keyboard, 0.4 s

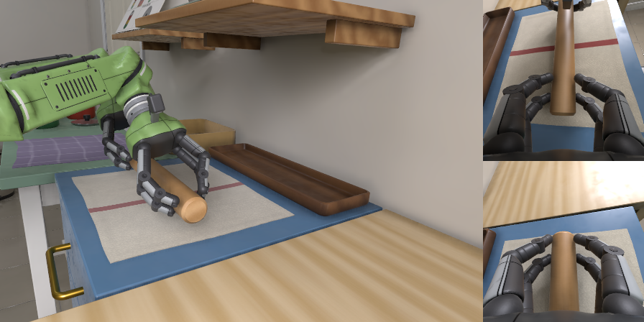R -78 200 478, 50 68 -53, -83 20 -53, 31, tips 19 -23 146, 18 23 147, -18 25 147, -18 -25 147. L -210 200 691, 50 68 -53, -83 20 -53, 31, tips 19 23 147, 18 -24 147, -18 -25 147, -18 25 147. Base. Camera 1049, 1 28 96, 100 -4 0

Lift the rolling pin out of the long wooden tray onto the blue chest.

R> a3 f10 s3 middle 0 -1 0 ring 0 1 0 L> a3 f10 s2 k1 j1 middle 0 1 -1 ring 0 -1 0
